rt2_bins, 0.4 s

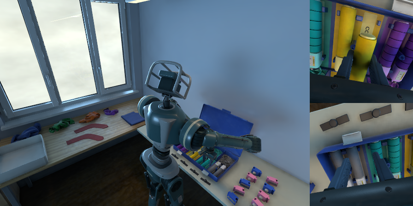R 317 -165 104, 1 0 -100, 0 100 0, 45. L 389 36 75, 0 0 -100, 0 100 0, 30. Base. Camera -546 -633 1064, 55 71 -44, 79 -61 -1

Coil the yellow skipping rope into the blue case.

0 128 128 128 128 128 128 150 105 131 126 128 128 128 254 128 128 128
